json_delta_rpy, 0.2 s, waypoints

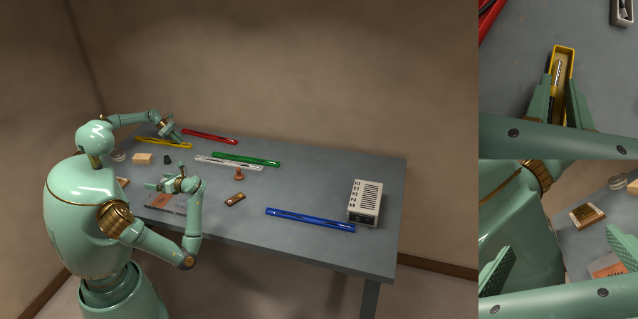R 341 -48 200, -51 85 -13, 85 46 -25, 110. L 636 436 38, 43 -59 -68, -80 -60 1, 18. Base. Camera 58 -1381 1196, 38 72 -58, 85 -52 -10

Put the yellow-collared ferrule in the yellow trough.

{"right": {"position": {"x": -0.3, "y": 0.1, "z": 0.3}}, "left": {"position": {"x": -47.9, "y": 17.5, "z": 110.0}, "rotation": {"roll": -0.6, "pitch": -1.4, "yaw": 7.3}, "grip": 0.40}, "base": {"forward": -0.3, "left": 0.3, "turn_left": 0.0}}
